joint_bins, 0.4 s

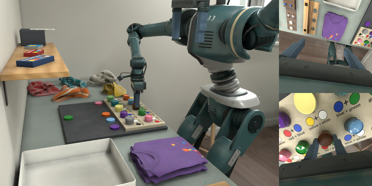R joints 79 59 -117 127 -118 66 -92, 303 -229 781, 0 0 -100, -21 -98 0, 40. L joints -14 128 34 109 130 -91 36, 366 304 1162, 0 0 -100, 0 -100 0, 110. Torso joints 385. Base. Camera 738 903 1213, -35 -89 -30, -93 36 2

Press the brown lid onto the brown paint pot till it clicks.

129 129 129 129 129 129 128 68 128 128 128 128 128 128 128 255 128 128 128 128
